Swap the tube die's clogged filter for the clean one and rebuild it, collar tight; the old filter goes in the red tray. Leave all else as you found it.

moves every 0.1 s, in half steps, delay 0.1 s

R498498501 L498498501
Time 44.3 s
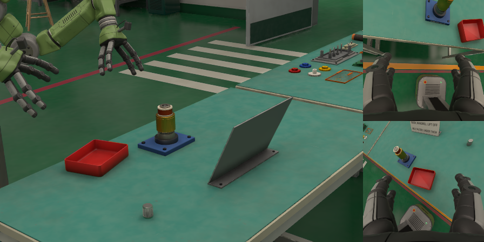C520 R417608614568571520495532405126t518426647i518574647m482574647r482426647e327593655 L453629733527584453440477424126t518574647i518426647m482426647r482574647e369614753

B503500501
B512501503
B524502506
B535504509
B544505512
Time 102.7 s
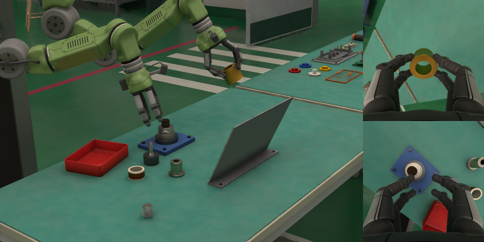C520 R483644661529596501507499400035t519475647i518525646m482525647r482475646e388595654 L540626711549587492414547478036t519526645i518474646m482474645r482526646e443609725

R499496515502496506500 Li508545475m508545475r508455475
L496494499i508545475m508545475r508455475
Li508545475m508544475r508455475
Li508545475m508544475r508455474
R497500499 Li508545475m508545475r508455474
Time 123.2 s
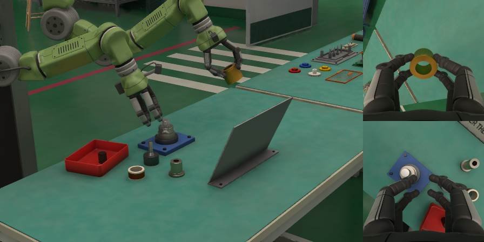C520 R482644652543590500501500400024t518480646i518519646m482517646r482482647e381601652 L540625711549587492414547478036t519526645i518474646m482474646r482526646e443609725

R469510411498520475500t500501500i500500501m500502500r500499500 Li510545475m509545474r509455474
R477510436498514482500 Li510545475m509545475r509455475
R486506463499510490500i500505502 Li510545475m509545475r509455475
R491504484m500503501 Li510545475m509545475r509455475
R496498495499502498500 Li510545475m509545474r509455474
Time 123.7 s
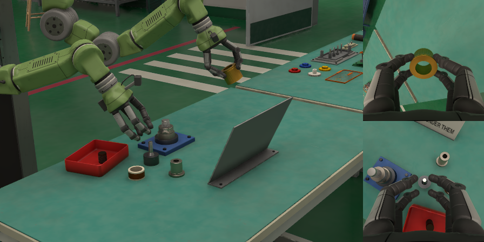C520 R476646635556583493487500401021t518482646i518518647m482518646r482482646e366608649 L540626711549587492414547478036t519526645i518474646m482474646r482526646e443609725

Li510545475m509545474r509455474
Li510545475m510545475r509455475
R496502501 Li510545475m510545475r509455475
R496510501 Li510545475m510545474r510455474
R498520501t500503500i500496500m500497500r500503500 Li510545475m510545474r510455474
R499532498t500504500i500495500m500496500r500505500 Li510545475m510545475r510455475
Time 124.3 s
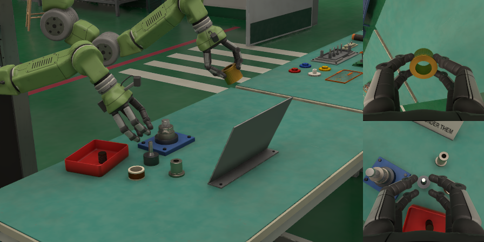C520 R476646635556582493487500401021t518481646i518519647m482518646r482482646e365609649 L540625711549587492414547478036t519526645i518474646m482474645r482526646e443609725

R499540498i500495500 Li510545475m510545475r510455475
R497540499t500504500i500495500m500496500r500505500 Li510545475m510545474r510455474
R497532499t500504500i500495500m500496500r500505500 Li510545475m510545474r510455474
R497520499t500504500i500495500m500496500r500505500 Li510545475m510545475r510455475
R496510499t500499500i500500499m500496500r500505500 Li510545475m510545475r510455475
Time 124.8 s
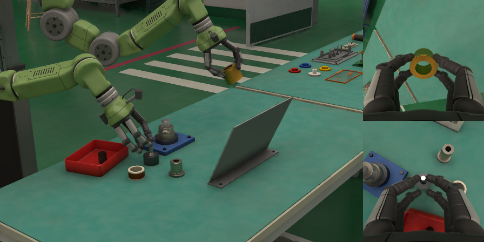C520 R477656635556582493487500401010t518487646i518513647m482513646r482488647e365611649 L540626711549587492414547478036t519526645i518474646m482474645r482526646e443609725

R496504499i500500499m500496500r500505500 Li510545475m510545474r510455474
Rm500496500r500505500 Li510545475m510545474r510455474
Rm500496500 Li510545475m510545474r510455474
Rm500496500 Li510545475m510545475r510455475
Rt500509497i500487495m500488494r500513493 Li510545475m510545475r510455475
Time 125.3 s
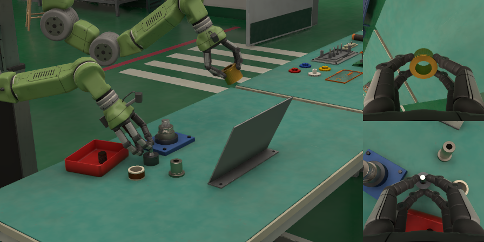C520 R477657635556582493487500401011t518486646i518513646m482508647r482494647e365611649 L540626711549587492414547478036t519526645i518474646m482474645r482526646e443609725

Rt500521490i500470484m500471482r500530481 Li510545475m510545474r510455474
R498496501t500531481i500458470m500460467r500542466 Li510545475m510545474r510455474
R498488501t500531480i500458469m500459467r500542465 Li510545475m510545474r510455474
R497474505499498498500r500542465 Li510545475m510545475r510455475
R501454516499496498500 Li510545475m510545475r510455475
R506438532500492500500 Li510545475m510545474r510455474
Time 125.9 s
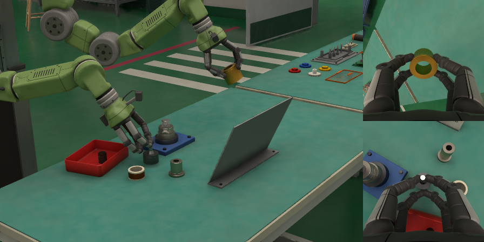C520 R477655635556582493488500401005t518489645i518510645m482505645r482496646e365611649 L540626711549587492414547478036t519526645i518474646m482474645r482526646e443609725

R515422552500486500500 Li510545475m510545474r510455474
R517420566500482500500 Li510545475m510545474r510455474
R521428577500482500500 Li510545475m510545475r510455475
R522444581500482500500 Li510545475m510545475r510455475
R524466585502482499500 Li510545475m510545474r510455474
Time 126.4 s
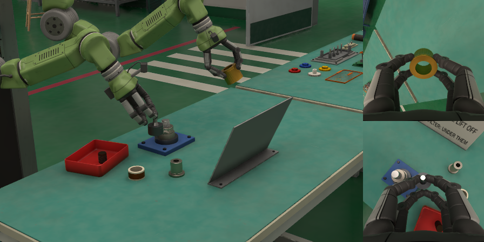C520 R481638649557582499499499400005t518489645i518510645m482505645r482496646e370606651 L540626711549587492414547478036t519526645i518474646m482474645r482526646e443609725

R519488578502484499500 Li510545475m510545474r510455474
R512504557502488499500 Li510545475m510545474r510455474
R506508532 Li510545475m510545475r510455475
R500508513 Li510545475m510545475r510455475
Li510545475m510545474r510455474
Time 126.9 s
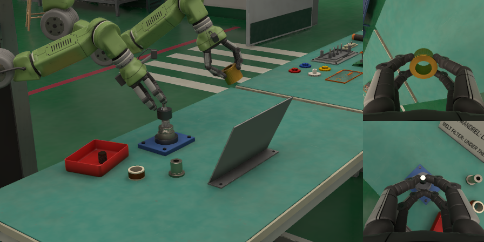C520 R486636666556583506511500401005t518489645i518510645m482505645r482496646e376603654 L540626711549587492414547478036t519526645i518474646m482474645r482526646e443609725

Li510545475m510545474r510455474
Li510545475m510545474r510455474
Li510545475m510545475r510455475
Li510545475m510545475r510455475
Li510545475m510545474r510455474
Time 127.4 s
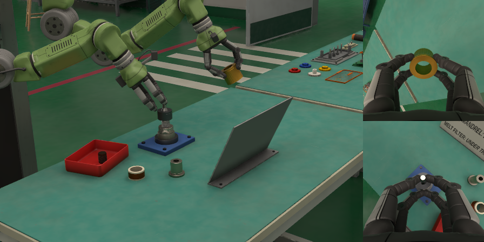C520 R486636666556582506511500401005t518489645i518510645m482505645r482496646e376604654 L540626711549587492414547478036t519526645i518474646m482474646r482526646e443609725

R497498499 Li510545475m510545474r510455474
Rt500529482i500458468 Li510545475m510545474r510455474
R497502499 Li510545475m510545474r510455474
R497504499 Li510545475m510545474r510455474
R497512499 Li510545475m510545475r510455475
R497516499499500498500 Li510545475m510545475r510455475
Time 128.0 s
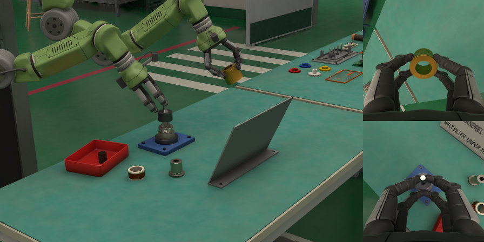C520 R486638666556582506511500401005t518489645i518510645m482505645r482496646e376604654 L540626711549587492414547478036t519526645i518474646m482474645r482526646e443609725

R496520499 Li510545475m510545474r510455474
R496518499 Li510545475m510545474r510455474
R496512499 Li510545475m510545474r510455474
R496506499 Li510545475m510545474r510455474
Li510545475m510545474r510455474
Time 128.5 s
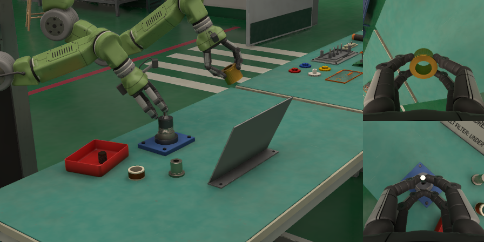C520 R486642666557582506511500401005t518489645i518510645m482505645r482496646e375605654 L540626711549587492414547478036t519526645i518474646m482474645r482526646e443609725

Li510545475m510545474r510455474
Li510545475m510545474r510455474
Li510545475m510545474r510455474
R498502501t501520490i499470482m500471482r500530480 Li510545475m510545474r510455474
R498500501t500505498i500492497m500492497r500508497 Li510545475m510545474r510455474
Rt500499500i500501500m500501500r500499500 Li510545475m510545474r510455474
Rt500499500i500501500 Li510545475m510545474r510455474
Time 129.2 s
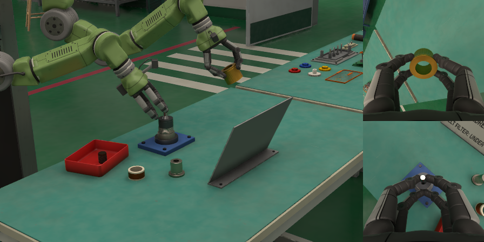C520 R486642666557582506511500401008t518487646i518511646m482507646r482495647e375606654 L540625711549587492414547478036t519526645i518474646m482474645r482526646e443609725

R497500499t500499499i500501499m500501499r500499499 Li510545475m510545474r510455474
Rt500498499i500501499m500501499r500499499 Li510545475m510545474r510455474
R497494499t500494500i500506500m500508500r500492500 Li510545475m510545474r510455474
R496482499t500492501i500507501m500509501r500488500 Li510545475m510545474r510455474
R497468497i500505501m500509501 Li510545475m510545474r510455474
R499454490t500491501i500508501m500511501r500488501 Li510545475m510545474r510455474
R501450477500504500500t500490501i500511501m500512501r500487501 Li510545475m510545474r510455474
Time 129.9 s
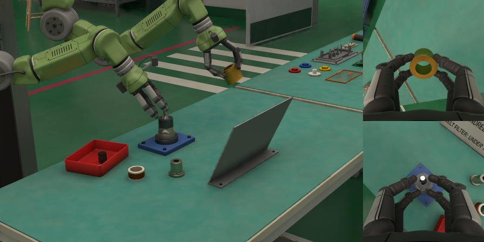C520 R486640666557582506511500401023t518479646i518518646m482516646r482484646e375605654 L540626711549587492414547478036t519526645i518474646m482474645r482526646e443609725

R505466450501510502500t500493500i500509500m500510500 Li510545475m510545474r510455474
R509492425501516502500t500498500 Li510545475m510545474r510455474
R514518407499518503500 Li510545475m510545474r510455474
R513534399498520501500i500501500 Li510545475m510545474r510455474
R513544397500520500500 Li510545475m510545474r510455474
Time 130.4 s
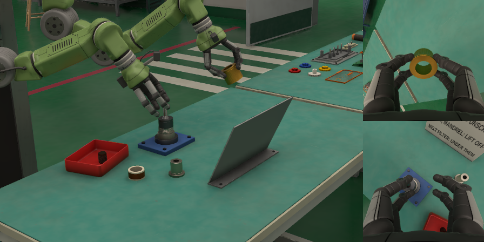C520 R489635652556583501501500400042t518471646i518528646m482528646r482472647e379602651 L540626711549587492414547478036t519526645i518474646m482474645r482526646e443609725

R511548399500522500500 Li510545475m510545474r510455474
R512550401498522501500 Li510545475m510545474r510455474
R513548405498520501500 Li510545475m510545474r510455474
R511540418500518500500 Li510545475m510545474r510455474
R507530437500514500500 Li510545475m510545474r510455474
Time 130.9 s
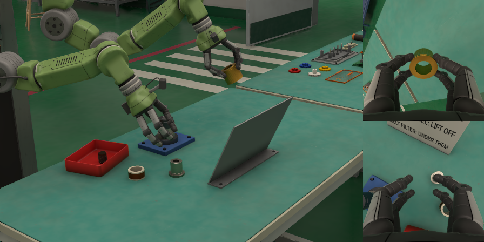C520 R493647626554584491483500401041t518471646i518528646m482529646r482471647e383604645 L540625711549587492414547478036t519526645i518474646m482474645r482526646e443609725

R502518461 Li510545475m510545474r510455474
R499508484498504501500 Li510545475m510545474r510455474
R496500495 Li510545475m510545474r510455474
Li510545475m510545474r510455474
Li510545475m510545474r510455474
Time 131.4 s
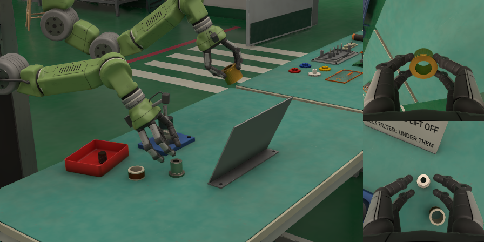C520 R494652616553584487477500403041t518471646i518528646m482529646r482471647e386604642 L540626711549587492414547478036t519526645i518474646m482474645r482526646e442609725

Li510545475m510545474r510455474
R498502501 Li510545475m510545474r510455474
R498508501 Li510545475m510545474r510455474
R498518501t500503500i500496500m500496500r500505500 Li510545475m510545474r510455474
R497530499t500504500i500495500m500495500r500506500 Li510545475m510545474r510455474
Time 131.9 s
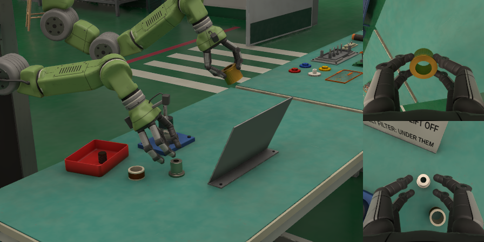C520 R494654616552584487476500403041t518471646i518528646m482529646r482471647e386604642 L540626711549587492414547478036t519526645i518474646m482474645r482526646e442609725

R497538499t500504500 Li510545475m510545474r510455474
R497538499t500504500i500495500m500495500r500506500 Li510545475m510545474r510455474
R498528501t500504500i500495500m500495500r500506500 Li510545475m510545474r510455474
R496518501t500504500m500495500r500506500 Li510545475m510545474r510455474
R496508501t500499500i500501500m500495500r500506500 Li510545475m510545474r510455474
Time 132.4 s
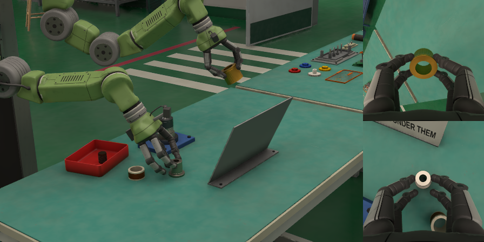C520 R495662616553584487476500403029t518477646i518522647m482521646r482480647e386606642 L540626711549587492414547478036t519526645i518474646m482474645r482526646e442609725

Rm500495500r500506500 Li510545475m510545474r510455474
Rm500495500r500506500 Li510545475m510545474r510455474
R497498499m500495500r500506500 Li510545475m510545474r510455474
Rm500495500r500506500 Li510545475m510545474r510455474
Rm500495500r500506499 Li510545475m510545474r510455474
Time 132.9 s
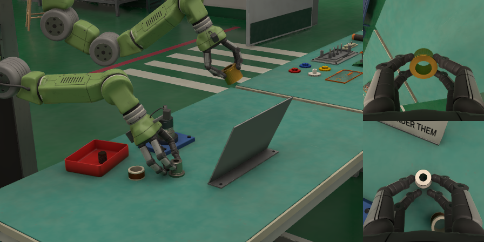C520 R495663616553584487476500403031t518476646i518523647m482514647r482489647e386607642 L540626711549587492414547478036t519526645i518474646m482474645r482526646e443609725

Rm500495500r500506499 Li510545475m510545474r510455474
Rm500495500r500504500 Li510545475m510545474r510455474
Rm500495500 Li510545475m510545474r510455474
Rm500495500 Li510545475m510545474r510455474
Rt500510498i500486496m500486494r500514493 Li510545475m510545474r510455474
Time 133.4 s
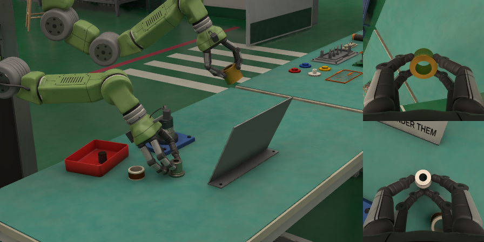C520 R495663616553584487476500403031t518476646i518523647m482508647r482494647e386607642 L540626711549587492414547478036t519526645i518474646m482474645r482526646e443609725

Rt501500500i500499500m500498499r500502499 Li510545475m510545474r510455474
Rt500502500i500497500m500495498r500505498 Li510545475m510545474r510455474
Rt500515494i500478491m500476487r500523487 Li510545475m510545474r510455474
Rt500528487i500462479m500461472r500538472 Li510545475m510545474r510455474
Rt500533482i500456471m500456463r500544463 Li510545475m510545474r510455474
Rt500532483i500456473 Li510545475m510545474r510455474
R498494501m500456464 Li510545475m510545474r510455474
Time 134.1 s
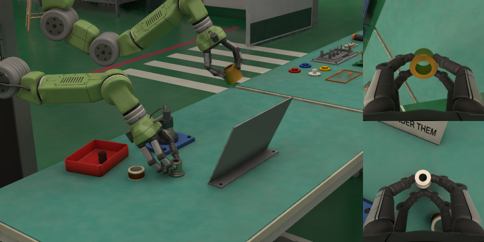C520 R495663616552584487476500403024t519480645i518519645m482505646r482496646e386607642 L540626711549587492414547478036t519526645i518474646m482474645r482526646e443609725

R496486501i500456473 Li510545475m510545474r510455474
R496474506501498497500 Li510545475m510545474r510455474
R494458519501496497500 Li510545475m510545474r510455474
R491442537500492500500e492496509 Li510545475m510545474r510455474
R487428557500488500500 Li510545475m510545474r510455474
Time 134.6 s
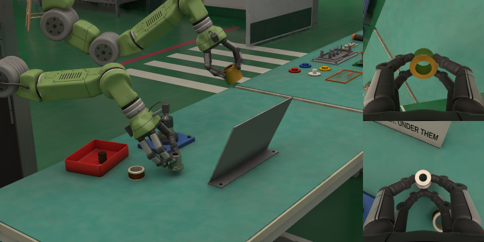C520 R494657619553584488478500402024t518480645i518519645m482505646r482496646e385606643 L540626711549587492414547478036t519526645i518474646m482474645r482526646e442609725

R484426573500484500500 Li510545475m510545474r510455474
R483422582500482500500 Li510545475m510545474r510455474
R482424586500480500500 Li510545475m510545474r510455474
R482424588500480500500 Li510545475m510545474r510455474
R482430588500480500500 Li510545475m510545474r510455474
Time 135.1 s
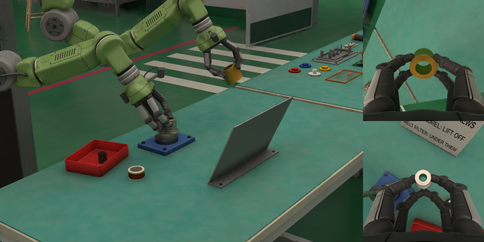C520 R491639638555584496493500400024t518480645i518519645m482505646r482496646e381603648 L540626711549587492414547478036t519526645i518474646m482474645r482526646e443609725

R482440592500482500500 Li510545475m510545474r510455474
R481460595503482501500 Li510545475m510545474r510455474
R482482588502484499500 Li510545475m510545474r510455474
R484502573500486500500 Li510545475m510545474r510455474
R488510548500490500500 Li510545475m510545474r510455474
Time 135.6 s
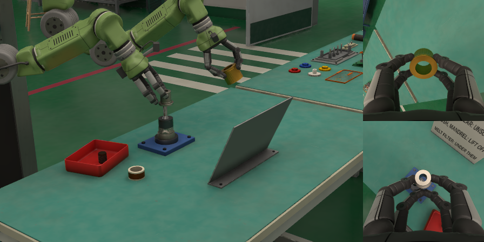C520 R487629661555584504508500400024t518480645i518519645m482505646r482496646e379600653 L540626711549587492414547478036t519526645i518474646m482474645r482526646e443609725

R493510523 Li510545475m510545474r510455474
R494506508 Li510545475m510545474r510455474
Li510545475m510545474r510455474
Li510545475m510545474r510455474
Li510545475m510545474r510455474
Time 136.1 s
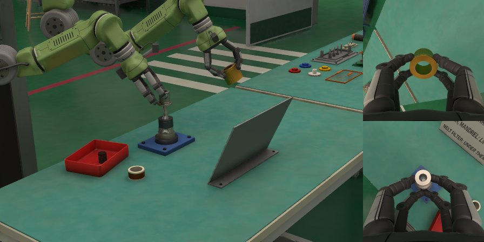C520 R486631666554584506511500401024t518480645i518519645m482505646r482496646e378601654 L540626711549587492414547478036t519526645i518474646m482474645r482526646e443609725

Li510545475m510545474r510455474
R497498499 Li510545475m510545474r510455474
Li510545475m510545474r510455474
R497502499 Li510545475m510545474r510455474
R497506499 Li510545475m510545474r510455474
R496512499 Li510545475m510545474r510455474
R496520499 Li510545475m510545474r510455474
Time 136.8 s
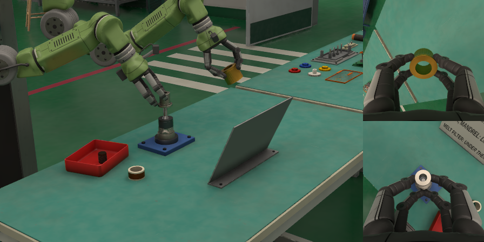C520 R486633666554584506511500401024t518480645i518519645m482505646r482496646e378601654 L540626711549587492414547478036t519526645i518474646m482474645r482526646e443609725

R496528499 Li510545475m510545474r510455474
R496532499 Li510545475m510545474r510455474
R497528499 Li510545475m510545474r510455474
R496526499 Li510545475m510545474r510455474
R496516499 Li510545475m510545474r510455474
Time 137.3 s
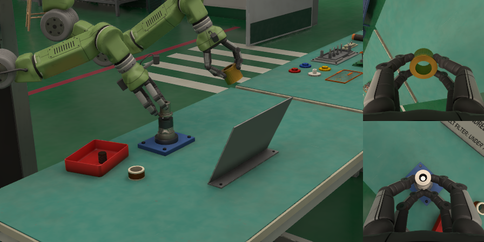C520 R486640666554584506511500401024t518480645i518519645m482505646r482496646e377604654 L540626711549587492414547478036t519526645i518474646m482474645r482526646e443609725

R496510499 Li510545475m510545474r510455474
Li510545475m510545474r510455474
Li510545475m510545474r510455474
Li510545475m510545474r510455474
Li510545475m510545474r510455474
Li510545475m510545474r510455474
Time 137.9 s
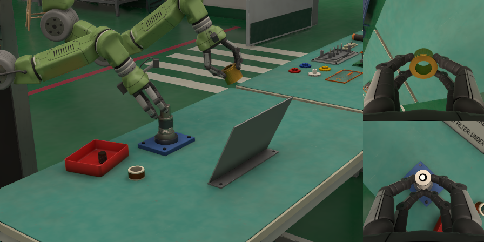C520 R486642666554584506511500401024t518480645i518519645m482505646r482496646e377605654 L540626711549587492414547478036t519526645i518474646m482474645r482526646e443609725

Li510545475m510545474r510455474
Rt500520492i501471487m500470482r500529482 Li510545475m510545474r510455474
Rt500503499i500494499m500494498r500506498 Li510545475m510545474r510455474
Rt500499500i500501500m500501500r500499500 Li511545475m510545474r510455474
Rt500499500i500501500 Li511545475m510545474r510455474
R498500501t500499500i500501500m500501499r500499499 Li511545475m510545474r510455474
Rt500498500i500502500m500501499r500498499 Li511545475m510545474r510455474
Rt500492500i500507500m500509500r500490500 Li511545475m510545474r510455474
Rt500488500i500512500m500518500r500482500 Li511545475m510545474r510455474
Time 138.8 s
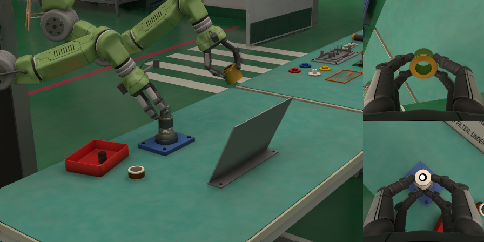C520 R486642666554584506511500401031t519476646i518523646m482509646r482493646e377605654 L540626711549587492414547478036t519526645i518474646m482474645r482526646e443609725

Rt500492500i500508500m500519500r500480500 L492494496i511545475m510545474r510455474
R496494499t500498501i500503500r500486500 L480494485501500504500i511545475m510545474r510455474
R496486499t500498501i500502500m500509500r500490500 L463494470501498510500i511545475m510545474r510455474
R497468497t500495500i500505500m500509500r500490500 L444494451501498516500i511545475m510545474r510455474
R495456491500502500500t500496500i500504500 L428494435502498520500i511545475m510545474r510455474
